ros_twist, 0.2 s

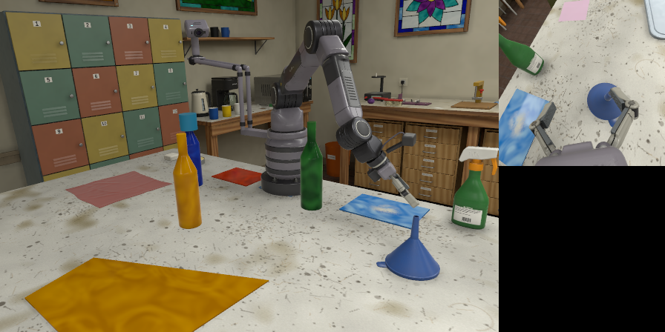R 219 517 152, -35 57 -75, 86 52 0, 88. Camera 1031 778 481, -70 -66 -29, -68 74 -5

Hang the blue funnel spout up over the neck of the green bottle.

twist: {linear: {x: 0.025, y: 0.008, z: 0.000}, angular: {x: 0.00, y: 0.00, z: -0.13}}
gripper: {position: 0.068}
